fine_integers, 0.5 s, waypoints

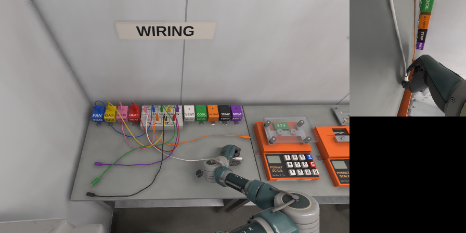R 459 -486 11, -3 -80 -60, 100 -3 0, 13, tips 14 27 124, 15 67 125, 6 43 74, -10 40 66, -21 39 60. Base. Camera 114 -176 910, 54 -2 -84, -2 -100 1
45945,-48559,1095,16974,16374,-8484,1257,1405,2725,12443,1513,6659,12494,627,4305,7388,-962,4030,6581,-2128,3888,5957,0,0,0

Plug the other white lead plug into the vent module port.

45958,-48602,1073,16979,16424,-8487,439,1510,3354,12446,1545,6047,12546,620,4318,7412,-964,4033,6563,-2081,3897,5898,-2,-1,-3
